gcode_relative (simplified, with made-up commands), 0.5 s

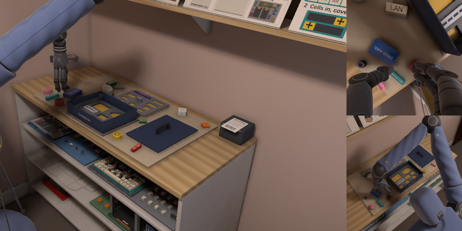R 525 121 98, 0 -1 -100, -51 -86 1, 51, tips 0 -38 177, 15 37 179, -15 36 179. Base. Camera 12 -1432 782, 55 69 -47, 80 -59 7

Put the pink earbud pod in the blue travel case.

G91 G1 X-33.3 Y104.9 Z-20.3 A0.1 B0.0 C25.7 S51.3
